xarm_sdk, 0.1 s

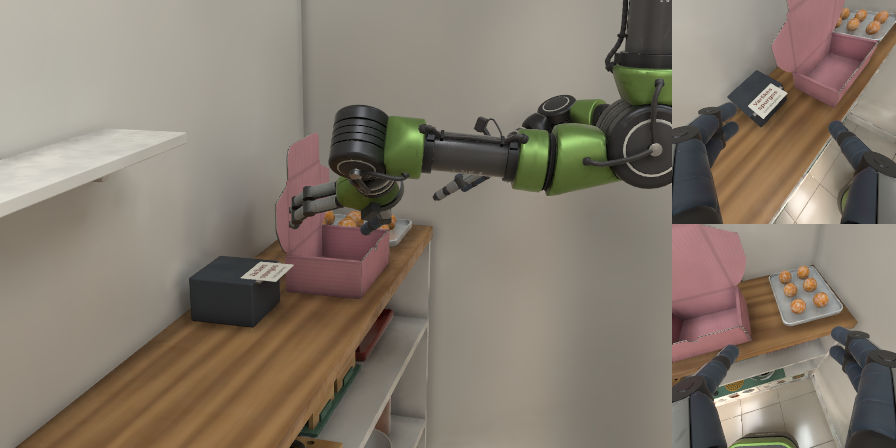R 486 -214 141, 81 0 -59, 0 -100 0, 101, tips 0 -60 145, 12 59 147, -12 59 147. L 502 221 181, 72 -37 -59, -61 -74 -28, 101, tips 0 59 146, 12 -58 146, -12 -58 146. Base. Camera -123 1304 534, 48 -83 -28, -87 -49 -1
right.set_servo_cartesian([486.0, -213.8, 141.2, 179.8, -54.1, 0.4])
right.set_gripper_position(684)
right.move_thumb(0.0, -59.7, 145.2)
right.move_index(11.5, 58.9, 146.7)
right.move_middle(-11.5, 58.9, 146.7)
left.set_servo_cartesian([501.5, 221.4, 180.6, -154.5, -49.3, -59.2])
left.set_gripper_position(679)
left.move_thumb(0.0, 59.4, 145.5)
left.move_index(11.5, -58.5, 146.4)
left.move_middle(-11.5, -58.5, 146.4)
base.move(0.0, 0.0, 0.0)

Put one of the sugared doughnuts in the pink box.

right.set_servo_cartesian([486.3, -213.5, 141.1, 179.8, -54.1, 0.4])
right.set_gripper_position(685)
right.move_thumb(0.0, -60.0, 145.2)
right.move_index(11.5, 58.1, 146.5)
right.move_middle(-11.5, 58.1, 146.5)
left.set_servo_cartesian([501.9, 221.8, 180.2, -154.6, -49.3, -59.1])
left.set_gripper_position(680)
left.move_thumb(0.0, 59.7, 145.5)
left.move_index(11.5, -58.4, 146.1)
left.move_middle(-11.5, -58.4, 146.1)
base.move(31.1, -47.6, 4.7)
